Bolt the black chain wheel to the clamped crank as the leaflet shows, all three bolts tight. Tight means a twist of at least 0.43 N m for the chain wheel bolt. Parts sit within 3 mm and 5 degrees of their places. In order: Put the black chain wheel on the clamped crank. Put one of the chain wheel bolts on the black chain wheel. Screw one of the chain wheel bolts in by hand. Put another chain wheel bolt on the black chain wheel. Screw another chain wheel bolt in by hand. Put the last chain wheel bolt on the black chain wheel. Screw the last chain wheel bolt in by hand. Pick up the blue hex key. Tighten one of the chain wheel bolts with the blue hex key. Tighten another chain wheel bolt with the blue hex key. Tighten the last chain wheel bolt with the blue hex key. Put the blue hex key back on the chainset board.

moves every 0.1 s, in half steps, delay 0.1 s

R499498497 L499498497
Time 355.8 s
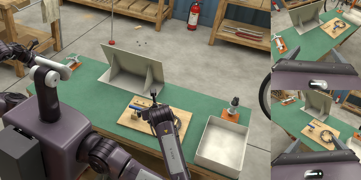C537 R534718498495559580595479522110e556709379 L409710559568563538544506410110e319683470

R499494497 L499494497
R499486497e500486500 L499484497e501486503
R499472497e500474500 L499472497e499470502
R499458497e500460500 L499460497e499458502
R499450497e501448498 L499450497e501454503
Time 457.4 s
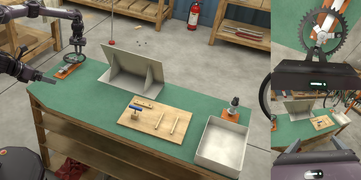C537 R420684501566559546568480429110e329676421 L415773701500600500400500501018e350682676

hold
L498496499501500498489
L499496497
hold
hold
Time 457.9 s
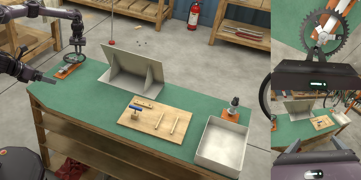C537 R420684501566559546568480429110e329676421 L415773701500600500400500499009e349682676

hold
hold
L498498499500500500497
L498498499500500500497
L498498499500500500497
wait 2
L498498499500546500500
L498498499500592500500e507488499
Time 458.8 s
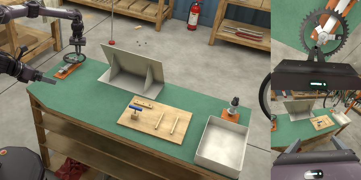C537 R420684501566559546568480429110e329676421 L415773701500600500401500513009e350682676

L498498499500606500500
L499498497500606500500
L499498497500604500500
L499498497500606500500
L501498498500606500500
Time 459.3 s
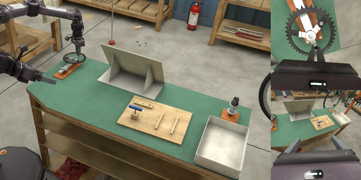C537 R420684501566559546568480429110e329676421 L415773701500600500450500587009e350679676

L501498498500606500500
L501498498500606500500
L499498497501606498500
L500498496501606498500e505488502
L500498496500606500500
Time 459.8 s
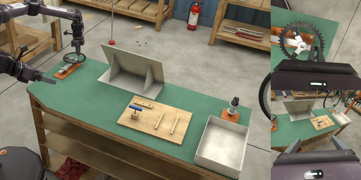C537 R420684501566559546568480429110e329676421 L415773702500600500548500588009e350677676

L500498496500606500500
L500498496500606500500
L500498496500606500500
L500498496500606500500
L498498495500606500500
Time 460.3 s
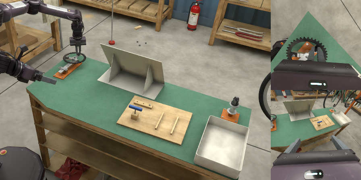C537 R420684502566559546568479429110e329676421 L415773702500600500600500494009e351675676

L498498495500606500500
L498500495500606500500e512486499
L498500495500606500500
L498500495500606500500
L498500495499606502500
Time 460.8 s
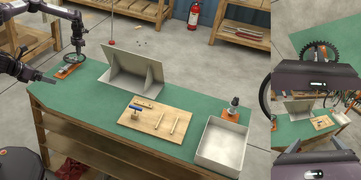C537 R420684501566559546568479429110e329676421 L415773702500600501556500417009e352672676

L497500497499606502500
L497500497500606500500
L497500497500606500500
L497500497500606500500
L497500497500606500500
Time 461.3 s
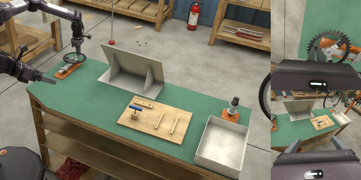C537 R420684501566559546568480429110e329676421 L415773702500600501458501409009e353670676

L497500497499598502508
L497500497499560502500
L497500497500520500500
hold
hold
